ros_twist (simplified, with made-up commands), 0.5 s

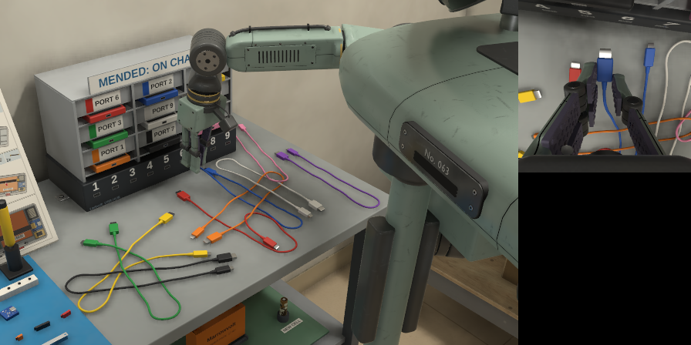R 723 220 72, 14 9 -99, 49 -87 0, 16. Base. Camera -392 490 737, 80 -29 -52, -33 -94 2

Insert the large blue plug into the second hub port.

twist: {linear: {x: -0.141, y: 0.189, z: -0.001}, angular: {x: -0.01, y: 0.00, z: -0.17}}
gripper: {position: 0.000}
cmd_vel: {linear: {x: 0.000, y: 0.000}, angular: {z: 0.000}}
